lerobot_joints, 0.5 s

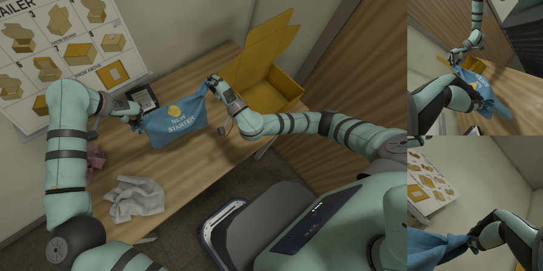R joints 32 32 -49 114 -30 -75 101, 536 -103 341, 90 0 -43, 43 0 90, 0, tips 10 31 105, 18 39 104, 4 42 105. L joints 72 45 -49 65 142 -105 -34, 540 160 342, 0 0 -100, 17 99 1, 0, tips 12 -33 105, 18 -43 106, 3 -40 106. Torso joints 355. Base. Camera 196 194 897, 32 -28 -91, -60 -80 3
{"right_j1.pos": 32.2, "right_j2.pos": 31.8, "right_j3.pos": -48.6, "right_j4.pos": 114.3, "right_j5.pos": -29.8, "right_j6.pos": -75.5, "right_j7.pos": 100.7, "right_grip.pos": 0, "right_thumb_x.pos": 10.3, "right_thumb_y.pos": 30.8, "right_thumb_z.pos": 104.9, "right_index_x.pos": 17.8, "right_index_y.pos": 38.5, "right_index_z.pos": 104.2, "right_middle_x.pos": 4.3, "right_middle_y.pos": 41.6, "right_middle_z.pos": 105.0, "left_j1.pos": 72.4, "left_j2.pos": 44.7, "left_j3.pos": -49.1, "left_j4.pos": 64.6, "left_j5.pos": 142.4, "left_j6.pos": -105.2, "left_j7.pos": -34.0, "left_grip.pos": 0, "left_thumb_x.pos": 11.7, "left_thumb_y.pos": -33.2, "left_thumb_z.pos": 105.1, "left_index_x.pos": 18.2, "left_index_y.pos": -42.6, "left_index_z.pos": 105.7, "left_middle_x.pos": 3.2, "left_middle_y.pos": -40.2, "left_middle_z.pos": 105.9, "t1.pos": 355.4, "forward.pos": 0.0, "left.pos": 0.0, "turn_left.pos": 0.0}

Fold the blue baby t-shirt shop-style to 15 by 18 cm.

{"right_j1.pos": 38.1, "right_j2.pos": 31.6, "right_j3.pos": -48.0, "right_j4.pos": 105.2, "right_j5.pos": -24.4, "right_j6.pos": -71.5, "right_j7.pos": 101.2, "right_grip.pos": 0, "right_thumb_x.pos": 18.7, "right_thumb_y.pos": 72.0, "right_thumb_z.pos": 79.3, "right_index_x.pos": 14.0, "right_index_y.pos": 14.2, "right_index_z.pos": 87.9, "right_middle_x.pos": 4.1, "right_middle_y.pos": 28.5, "right_middle_z.pos": 96.9, "left_j1.pos": 76.4, "left_j2.pos": 39.1, "left_j3.pos": -49.6, "left_j4.pos": 50.0, "left_j5.pos": 137.3, "left_j6.pos": -101.2, "left_j7.pos": -34.8, "left_grip.pos": 0, "left_thumb_x.pos": 19.1, "left_thumb_y.pos": -74.2, "left_thumb_z.pos": 79.0, "left_index_x.pos": 14.2, "left_index_y.pos": -13.9, "left_index_z.pos": 87.3, "left_middle_x.pos": 5.4, "left_middle_y.pos": -25.6, "left_middle_z.pos": 96.4, "t1.pos": 355.5, "forward.pos": 0.0, "left.pos": 0.0, "turn_left.pos": 0.0}
